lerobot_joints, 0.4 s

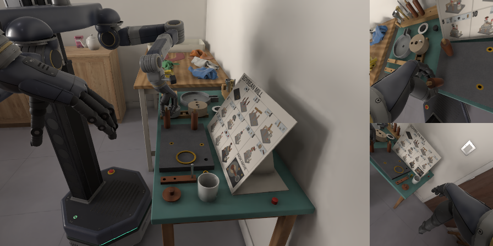R joints 75 89 -42 61 94 -106 -45, 440 -510 1094, 0 0 -100, 82 57 0, 96, tips 15 -12 123, 21 106 124, 4 106 125, -13 107 122, -28 104 102. L joints 13 93 -103 101 80 -95 150, 400 45 841, -13 -24 -96, -45 -85 27, 25, tips 16 -28 124, 23 -68 125, 6 -68 124, -10 -41 64, -21 -39 58. Torso joints 504. Base. Camera 707 -766 1301, -23 83 -51, 97 26 -1
{"right_j1.pos": 75.3, "right_j2.pos": 88.8, "right_j3.pos": -42.0, "right_j4.pos": 61.0, "right_j5.pos": 93.6, "right_j6.pos": -106.5, "right_j7.pos": -44.6, "right_grip.pos": 100, "right_thumb_x.pos": 15.0, "right_thumb_y.pos": -12.0, "right_thumb_z.pos": 123.1, "right_index_x.pos": 21.1, "right_index_y.pos": 105.6, "right_index_z.pos": 124.2, "right_middle_x.pos": 4.0, "right_middle_y.pos": 106.3, "right_middle_z.pos": 125.3, "right_ring_x.pos": -12.5, "right_ring_y.pos": 106.7, "right_ring_z.pos": 121.6, "right_little_x.pos": -28.1, "right_little_y.pos": 104.4, "right_little_z.pos": 102.2, "left_j1.pos": 13.5, "left_j2.pos": 92.6, "left_j3.pos": -103.3, "left_j4.pos": 100.9, "left_j5.pos": 79.7, "left_j6.pos": -94.8, "left_j7.pos": 150.0, "left_grip.pos": 26, "left_thumb_x.pos": 16.2, "left_thumb_y.pos": -27.9, "left_thumb_z.pos": 123.5, "left_index_x.pos": 23.2, "left_index_y.pos": -67.9, "left_index_z.pos": 124.5, "left_middle_x.pos": 5.9, "left_middle_y.pos": -68.0, "left_middle_z.pos": 124.5, "left_ring_x.pos": -9.7, "left_ring_y.pos": -40.6, "left_ring_z.pos": 64.3, "left_little_x.pos": -21.4, "left_little_y.pos": -39.1, "left_little_z.pos": 58.3, "t1.pos": 504.3, "forward.pos": 0.0, "left.pos": 0.0, "turn_left.pos": 0.0}

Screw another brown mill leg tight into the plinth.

{"right_j1.pos": 75.2, "right_j2.pos": 89.0, "right_j3.pos": -41.9, "right_j4.pos": 60.7, "right_j5.pos": 93.6, "right_j6.pos": -106.6, "right_j7.pos": -44.6, "right_grip.pos": 100, "right_thumb_x.pos": 14.9, "right_thumb_y.pos": -12.0, "right_thumb_z.pos": 123.1, "right_index_x.pos": 21.1, "right_index_y.pos": 105.6, "right_index_z.pos": 124.3, "right_middle_x.pos": 3.9, "right_middle_y.pos": 106.3, "right_middle_z.pos": 125.3, "right_ring_x.pos": -12.6, "right_ring_y.pos": 106.7, "right_ring_z.pos": 121.6, "right_little_x.pos": -28.2, "right_little_y.pos": 104.3, "right_little_z.pos": 102.2, "left_j1.pos": 21.0, "left_j2.pos": 96.4, "left_j3.pos": -106.1, "left_j4.pos": 109.3, "left_j5.pos": 69.8, "left_j6.pos": -78.1, "left_j7.pos": 107.9, "left_grip.pos": 9, "left_thumb_x.pos": 19.4, "left_thumb_y.pos": -63.5, "left_thumb_z.pos": 107.2, "left_index_x.pos": 21.4, "left_index_y.pos": -48.6, "left_index_z.pos": 118.4, "left_middle_x.pos": 4.9, "left_middle_y.pos": -48.2, "left_middle_z.pos": 116.2, "left_ring_x.pos": -9.7, "left_ring_y.pos": -40.6, "left_ring_z.pos": 60.4, "left_little_x.pos": -20.4, "left_little_y.pos": -40.1, "left_little_z.pos": 55.3, "t1.pos": 502.9, "forward.pos": 0.0, "left.pos": -0.1, "turn_left.pos": 0.0}
